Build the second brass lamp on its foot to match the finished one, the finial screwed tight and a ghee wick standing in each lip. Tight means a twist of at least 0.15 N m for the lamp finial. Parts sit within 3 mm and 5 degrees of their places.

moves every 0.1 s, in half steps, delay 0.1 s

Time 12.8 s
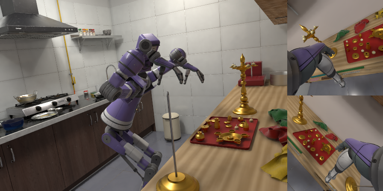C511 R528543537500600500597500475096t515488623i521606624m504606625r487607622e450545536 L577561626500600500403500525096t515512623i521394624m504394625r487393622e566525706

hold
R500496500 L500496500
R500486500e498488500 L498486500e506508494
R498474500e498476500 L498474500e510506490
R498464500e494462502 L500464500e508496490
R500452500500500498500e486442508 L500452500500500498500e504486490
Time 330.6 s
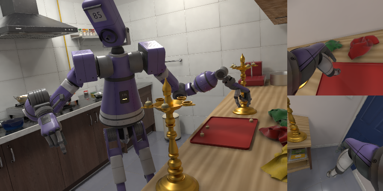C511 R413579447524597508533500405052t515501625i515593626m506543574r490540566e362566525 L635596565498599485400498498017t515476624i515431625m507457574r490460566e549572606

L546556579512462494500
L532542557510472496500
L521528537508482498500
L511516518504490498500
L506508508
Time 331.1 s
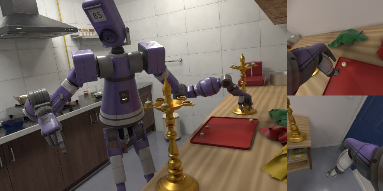C511 R413579447524597508533500405052t515501625i515593626m506543574r490540566e362566525 L644607580503600492404501473017t515476624i515431625m507457574r490460566e549573604

L502502502502498500500
L500500502
hold
hold
hold
L506508492
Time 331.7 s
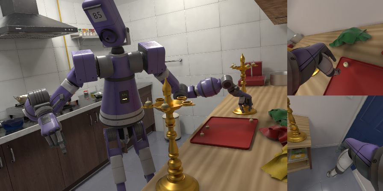C511 R413579447524597509533500405052t515501625i515593626m506543574r490540566e362566525 L645608581504600494404502471017t515476624i515431625m507457574r490460566e550573603

L514516484
L521526479
L523534477
L517540482
L508544492t500498500i500501500
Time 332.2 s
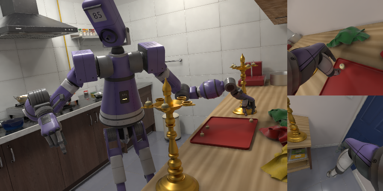C511 R413579447524597509533500405052t515501625i515593626m506543574r490540566e362566525 L649614577503600494404501471017t515476624i515431625m507457574r490460566e553573598

L502540498t500496500i500504500
L500530500
L500516500t500497500
Lt499497500i500504500
hold
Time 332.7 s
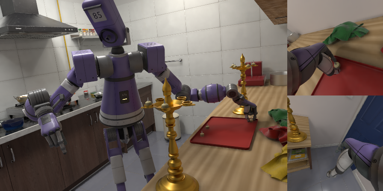C511 R413579447524597509533500405052t515501625i515593626m506543574r490540566e362566525 L650622576503600494404501471012t516472624i515434625m507457574r490460566e553574596

Lt499497500i500504500
Lt500497500i500504500
Lt500499500i500502500
Lt501493498i501507498m500500498r500500499
Lt502488497i502512496m500500497r500500497
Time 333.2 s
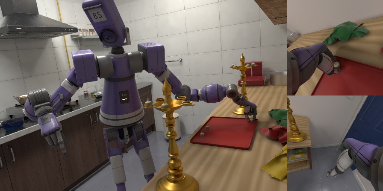C511 R413579447524597509533500405052t515501625i515593626m506543574r490540566e362566525 L650622576504600494404502471008t515470624i515437626m507457574r490460566e553574596

Lt502487496i502513495m500500497
Lt501486496i502513496m500500497r500500497
Lm500500497r500500497
Lm500500497
Li502513496m500500497r500500497
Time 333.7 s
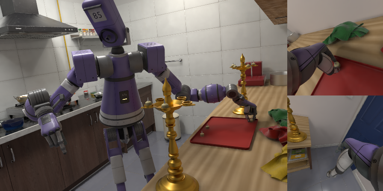C511 R413579447524597509533500405052t515501625i515593626m506543574r490540566e362566525 L650622576504600494404502471007t515469624i515439625m507457569r490460560e553574596

hold
Lm500500497r500499497
hold
L500498500m500500497r500499498
L500484500
L498468498m500499498r500499499
